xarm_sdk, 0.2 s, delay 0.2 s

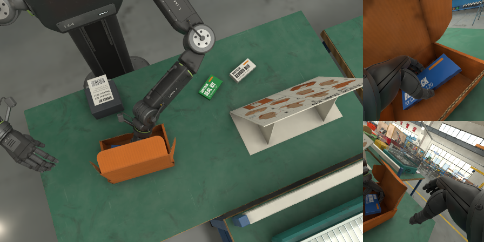R 502 -252 1101, 28 34 -90, 85 34 40, 74, tips 12 -4 105, 18 83 106, 3 83 106, -11 83 103, -23 82 89. L 537 -45 860, -13 -30 -95, -93 37 1, 50, tips 12 -9 104, 18 -71 105, 3 -71 105, -11 -71 102, -23 -67 92. Base. Camera 809 28 1927, -28 13 -95, 41 91 0
right.set_servo_cartesian([501.7, -251.8, 1100.9, 156.2, -11.4, 116.6])
right.set_gripper_position(785)
right.move_thumb(12.2, -4.1, 104.6)
right.move_index(17.8, 83.0, 105.6)
right.move_middle(3.3, 82.7, 105.6)
right.move_ring(-10.5, 82.9, 102.6)
right.move_little(-22.9, 82.2, 88.8)
left.set_servo_cartesian([536.7, -44.7, 860.3, 179.4, -18.9, -111.5])
left.set_gripper_position(527)
left.move_thumb(12.2, -8.6, 104.3)
left.move_index(17.8, -70.9, 105.5)
left.move_middle(3.3, -71.4, 105.1)
left.move_ring(-10.7, -71.4, 102.1)
left.move_little(-22.8, -67.4, 92.2)
base.move(0.0, 0.0, 0.0)

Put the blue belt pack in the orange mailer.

right.set_gripper_position(784)
right.move_thumb(12.3, -3.8, 104.6)
right.move_index(17.7, 83.0, 105.6)
right.move_middle(3.3, 82.2, 105.5)
right.move_ring(-10.5, 83.1, 102.6)
right.move_little(-23.1, 82.9, 88.4)
left.set_servo_cartesian([543.6, -35.7, 849.6, 179.9, -9.5, -103.1])
left.set_gripper_position(374)
left.move_thumb(13.5, -33.5, 99.4)
left.move_index(17.6, -56.0, 104.1)
left.move_middle(3.3, -64.5, 104.1)
left.move_ring(-10.0, -67.7, 101.5)
left.move_little(-22.9, -67.4, 92.2)
